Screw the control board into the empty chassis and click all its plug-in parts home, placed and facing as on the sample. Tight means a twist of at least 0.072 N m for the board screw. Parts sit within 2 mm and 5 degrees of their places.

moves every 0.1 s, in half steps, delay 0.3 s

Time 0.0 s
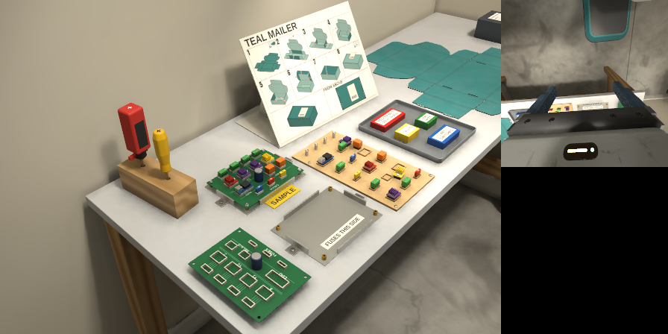C535 R594607388500600499428499430110e598494313

hold
B502500500
B508500500
B516500500
B523500500
B530500500
B537500501
B543500501
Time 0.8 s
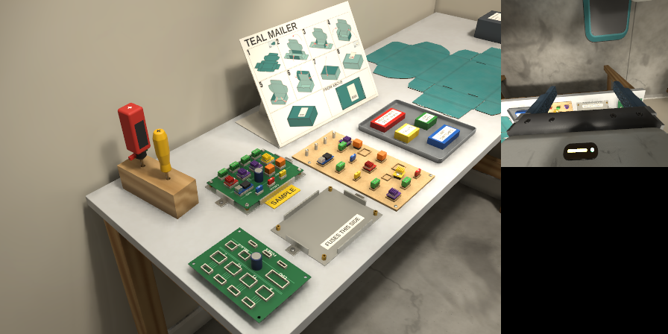C535 R589607394500600499428499430110e594494317

B546500501
B549500501
B551500501
B552500502
B550500502
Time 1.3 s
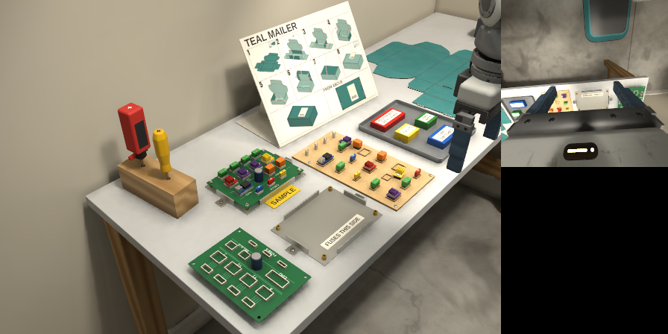C535 R572607411500600499428499430110e578494334

B547500502
B544500502
B539501502
B533501503
B526501502
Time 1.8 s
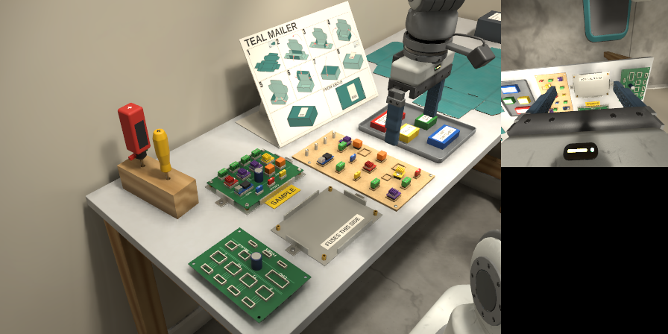C535 R555607427500600499428499430110e560494353

B519501500
B511501499
hold
hold
hold
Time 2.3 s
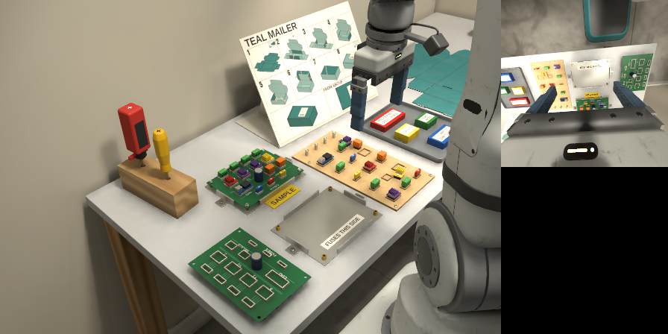C535 R546607437500600499429499430110e551494362

hold
hold
hold
R499508499500504500460 B500500500
R494518500500508500460
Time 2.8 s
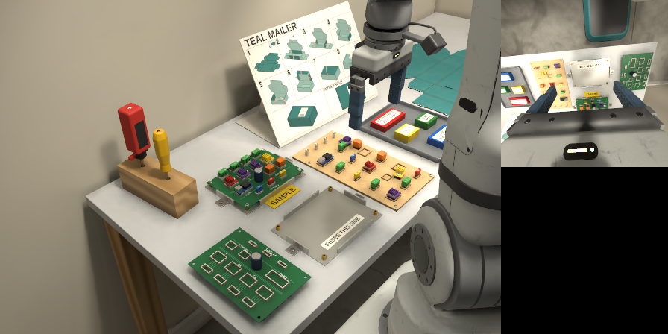C535 R546607437500600499429499430110e551494362

R490536501500516500460
R487552501500524500460
R483574499500532500460
R479590501500538500460
R473608500501544501468
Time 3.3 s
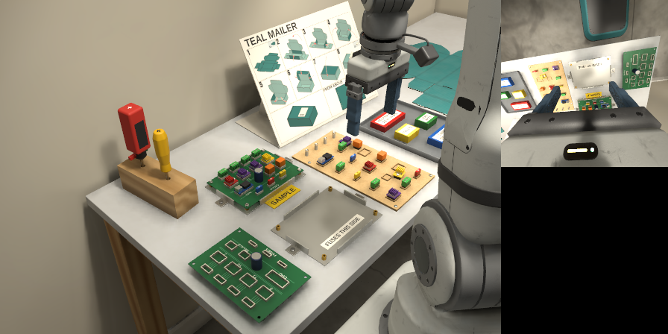C535 R544616437500600499419499441080e550496367

R470616500501548501500
R470612500500548500500
R474600502501544499500
R480580499503536500500
R486560499501528501500
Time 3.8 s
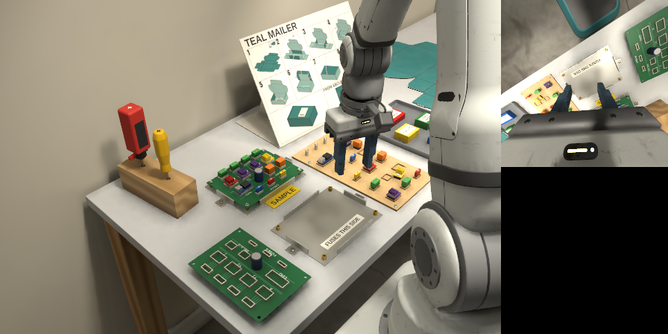C535 R537645437500600499402500479044e545505389

R492540500501518501500
R494524500500510500500
R496510498500506500500
hold
hold
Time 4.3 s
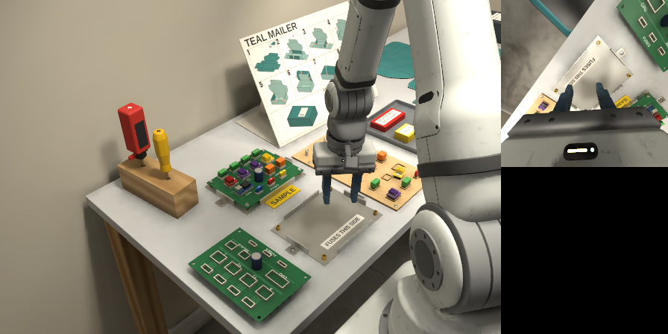C535 R534657437500600500400500498044e540513402

hold
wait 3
R494500497500490500500
R486500491500480500500
R472500482500464500500
R459502473500448500500
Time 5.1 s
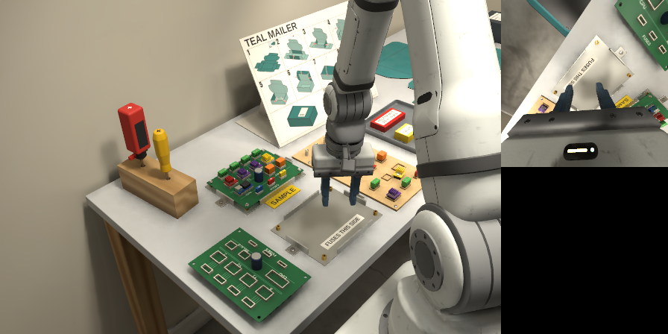C535 R533657437500600500400500496044e540513402

R443502462500436500500
R430502453500428500500
R420502446500424500500
R417502443500424500500
R417502443500424500500
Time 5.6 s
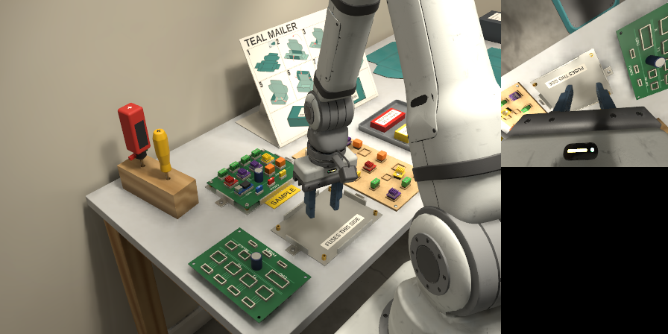C535 R519658427500600500418500443044e531512398

R419502445499426501500
R425500452499428501500
R438500459500430500500
R454502469500442500500
R468504478499458501500
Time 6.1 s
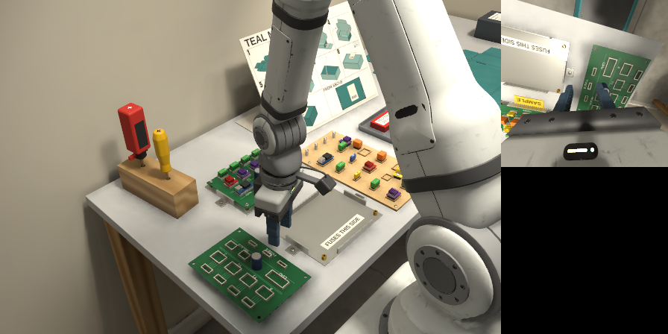C535 R498658413500600500474500404044e517512390

R482510489499476501500
R493514495500490500500
R499510499
hold
hold
